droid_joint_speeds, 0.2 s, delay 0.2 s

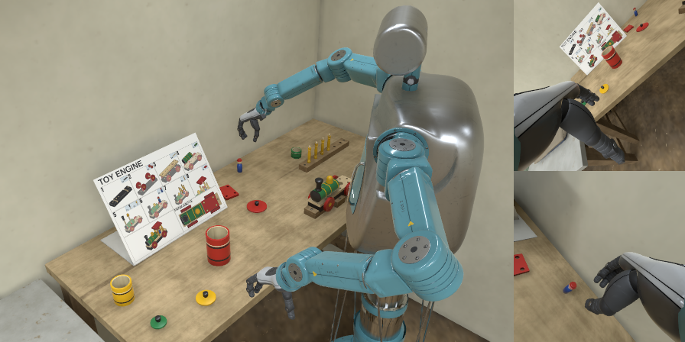R joints 85 52 -115 64 67 -31 52, 586 -462 159, 0 -1 -100, 96 -29 0, 36, tips 15 22 125, 21 72 126, 4 73 125. L joints 90 105 -126 129 58 -24 10, 286 378 174, 0 0 -100, -89 45 -1, 96, tips 15 12 123, 21 -106 124, 4 -106 125. Torso joints 449. Base. Camera 90 1217 1092, 23 -82 -53, -96 -26 -1

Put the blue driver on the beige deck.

[0.03, -0.02, 0.00, 0.06, -0.09, -0.06, 0.10, 0.63, 0.000, 0.000, 0.000, 0.000, 0.000, 0.000, 0.000, 0.000, 0.000, -0.06, -0.02, 0.04, -0.09, 0.17, 0.08, -0.17, 0.00, 0.000, 0.000, 0.000, 0.000, 0.000, 0.000, 0.000, 0.000, 0.000, 0.000, -0.002, -0.002, 0.00]
